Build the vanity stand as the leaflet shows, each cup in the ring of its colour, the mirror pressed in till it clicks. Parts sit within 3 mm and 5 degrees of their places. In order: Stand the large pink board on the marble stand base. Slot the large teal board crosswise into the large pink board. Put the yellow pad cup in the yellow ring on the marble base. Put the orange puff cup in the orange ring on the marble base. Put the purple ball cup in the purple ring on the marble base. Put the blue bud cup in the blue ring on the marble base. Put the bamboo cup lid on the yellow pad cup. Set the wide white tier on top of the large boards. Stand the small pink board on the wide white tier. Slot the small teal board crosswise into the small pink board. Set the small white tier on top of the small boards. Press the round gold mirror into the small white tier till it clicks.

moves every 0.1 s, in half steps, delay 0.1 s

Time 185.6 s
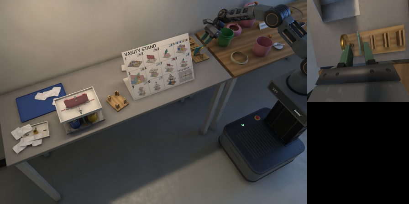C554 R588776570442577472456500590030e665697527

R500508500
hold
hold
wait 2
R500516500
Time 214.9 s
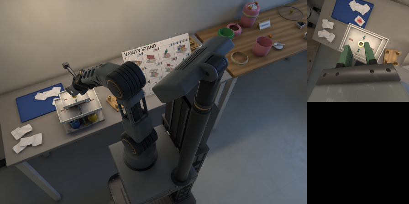C554 R407738435444575535553500585034e483649371

hold
B496500500
B491500500
B485500500
B481500500
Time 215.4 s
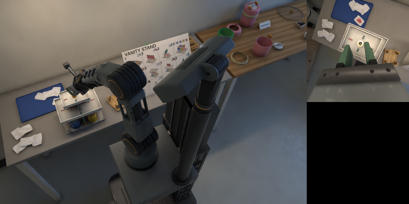C554 R409738435444575535553500585034e485649372

B476500500
B470500499
B465500499
B461500500
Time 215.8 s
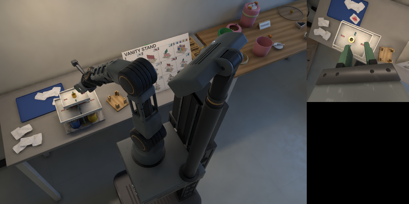C554 R418738440444575535553500585034e494649376

B457500500
B453500500
B448500500
B445500500
